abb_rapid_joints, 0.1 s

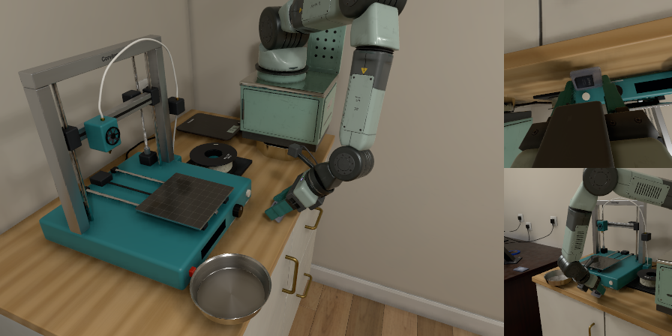R joints -47 66 -13 101 -29 47 -25, 372 94 37, 0 -69 -72, 100 -1 1, 50. Camera 1026 289 558, -79 -32 -52, -38 92 2
MoveAbsJ [-47.1,65.8,-13.2,100.7,-28.9,47.2,-25.0], vmax, fine, tool0;
g_MoveTo 49.5;

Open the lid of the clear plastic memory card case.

MoveAbsJ [-35.4,58.1,-7.8,111.3,-29.5,26.1,-31.0], vmax, fine, tool0;
g_MoveTo 43.9;
